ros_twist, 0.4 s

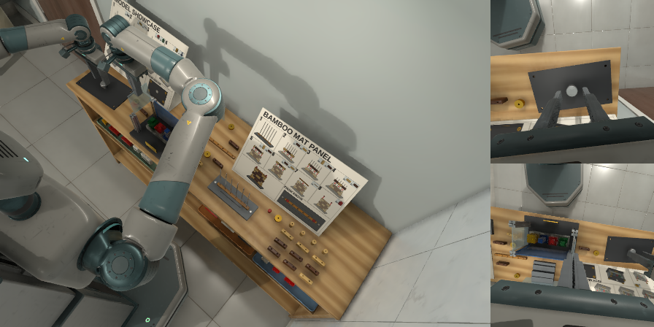R 551 159 224, 0 0 -100, 17 99 0, 2. L 607 436 58, -1 0 -100, 10 100 0, 50. Base. Camera 73 -467 1141, 42 15 -89, 50 -86 9

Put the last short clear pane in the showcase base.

right_twist: {linear: {x: 0.001, y: 0.001, z: -0.010}, angular: {x: 0.00, y: 0.00, z: 0.00}}
right_gripper: {position: 0.000}
left_twist: {linear: {x: 0.000, y: 0.000, z: 0.000}, angular: {x: 0.00, y: 0.00, z: 0.00}}
left_gripper: {position: 0.050}
cmd_vel: {linear: {x: 0.000, y: 0.000}, angular: {z: 0.000}}
